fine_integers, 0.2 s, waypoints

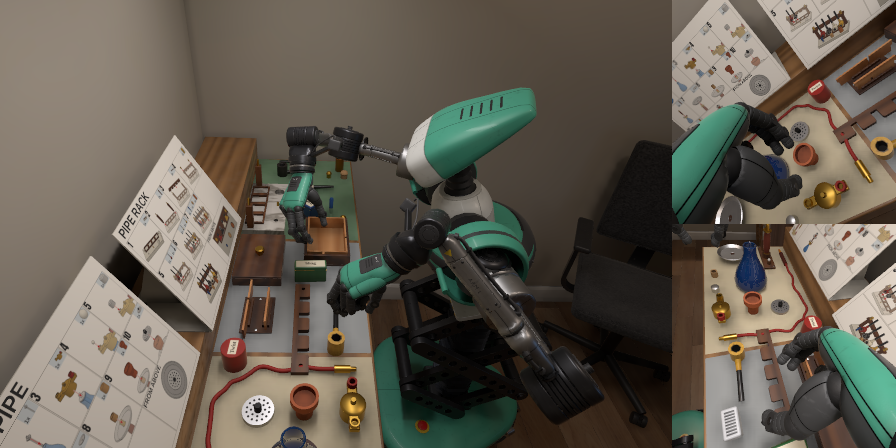R 454 86 230, -42 16 -90, 55 83 -11, 55, tips 14 12 124, 23 82 125, 7 83 125, -10 40 66, -21 39 60. L 373 361 263, 0 0 -100, -100 -1 0, 31, tips 15 -24 124, 23 -70 125, 6 -70 125, -10 -41 66, -21 -39 59. Base. Camera 452 928 867, -4 -81 -59, -100 2 5
45418,8565,22983,-7992,-25596,-394,5525,1448,1190,12425,2346,8176,12496,658,8255,12479,-990,4033,6568,-2148,3868,5975,37333,36057,26277,22286,-22103,-60,3070,1482,-2399,12420,2346,-6959,12536,624,-6979,12537,-981,-4052,6605,-2142,-3922,5936,0,0,0

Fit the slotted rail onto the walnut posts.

45678,10694,22806,-10229,-25381,495,5541,1453,1174,12424,2344,8193,12497,656,8262,12477,-994,4115,6489,-2125,3870,5977,37331,36062,26284,22282,-22106,-49,3070,1473,-2403,12421,2346,-6931,12535,622,-6980,12534,-982,-4053,6618,-2137,-3949,5963,4,2,-2
